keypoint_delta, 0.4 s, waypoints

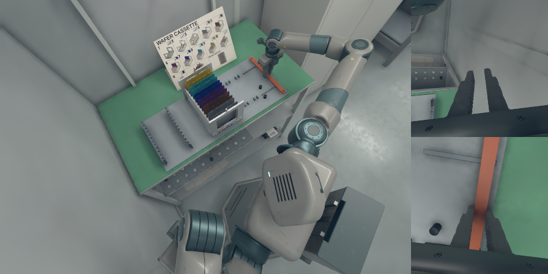R 234 1065 803, 0 100 0, 84 0 54, 21. L -159 644 -61, -40 90 -18, -54 -39 -74, 20. Base. Camera 1948, -11 92 37, 99 12 0

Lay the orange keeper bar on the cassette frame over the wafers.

R499458499517499512482499489 L500500500500500501500500501 B500500500
